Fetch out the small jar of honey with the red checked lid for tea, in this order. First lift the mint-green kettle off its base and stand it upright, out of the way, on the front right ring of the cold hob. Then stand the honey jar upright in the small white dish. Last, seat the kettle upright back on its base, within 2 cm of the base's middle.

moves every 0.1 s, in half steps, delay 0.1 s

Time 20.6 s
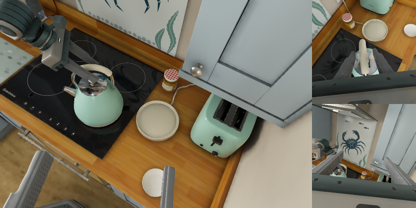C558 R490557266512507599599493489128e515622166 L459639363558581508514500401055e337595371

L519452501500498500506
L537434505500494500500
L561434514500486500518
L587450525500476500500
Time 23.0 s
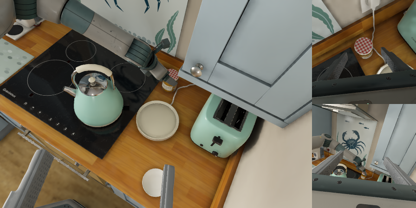C558 R490557266512507599599493489128e515621166 L524672391545582536562500421106e416582378

hold
hold
L497498499
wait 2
L497498499
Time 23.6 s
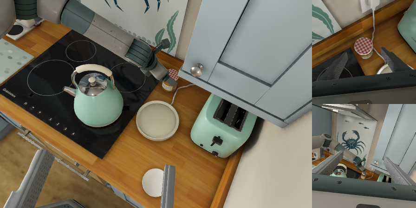C558 R490557266512507599599494489128e515622166 L524672391545582536562500421106e416582378

hold
hold
L506512503
L514530508500500500497
L525554516
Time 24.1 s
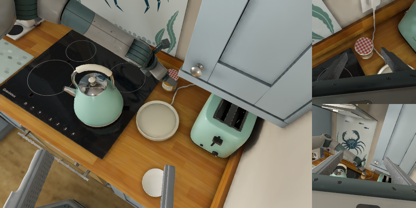C558 R490557266512507599599493489128e515622166 L525673392545582536562500421105e416583378

L533570523500500500496e555532479
L537576525
L538572527499500498497
L532560524
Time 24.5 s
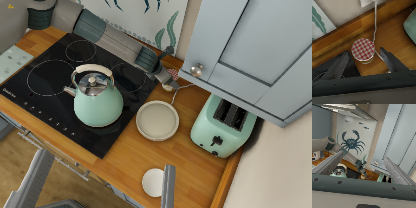C558 R490557266512507599599494489128e515621166 L531685396545582535562500421096e424588375

L524546519
L513526511502500499500
hold
hold
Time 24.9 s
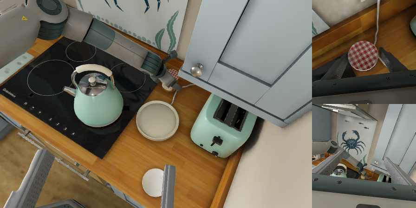C558 R490557266512507599599494489128e515621166 L535693399545582535562500421096e430593371

L500498496500500500460
L500498496500500500460
L498498497500500500460
L499496498500500500490
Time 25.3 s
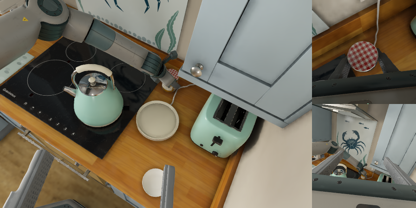C558 R490557266512507599599493489128e515621166 L535693399545582535562500421071e431594371

L498494497500500500490
L495480496500500500490
L492462493
L491446491
L490442490e490470508
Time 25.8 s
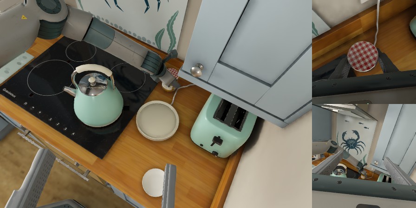C558 R491557267512507599599494489128e515622166 L535691399545582535562500421071e430593372

L491454491
hold
hold
hold
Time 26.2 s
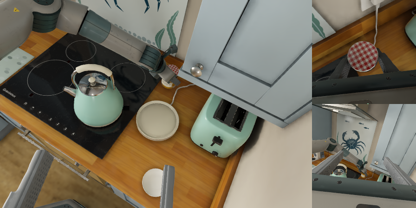C558 R490557266512507599599493489128e515621166 L533685398545582535562500421071e427588373

hold
hold
hold
L497492495
L497492495
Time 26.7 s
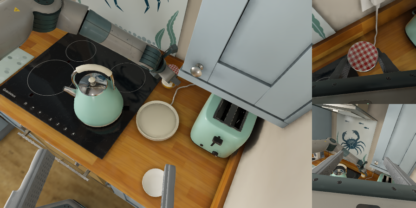C558 R490557266512507599599494489128e515621166 L533685398545582535562500421071e427588373

hold
hold
L493492479502502499500
L486492458502506499500
L476490424500512500500
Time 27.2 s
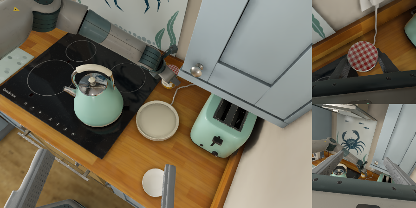C558 R490557266512507599599494489128e515621166 L533684397545582535561500421071e427588373

L470488400500516500500
L464488378500518500500e482494508
L461490368500520500500e485494506
L462490363500520500500e489498504
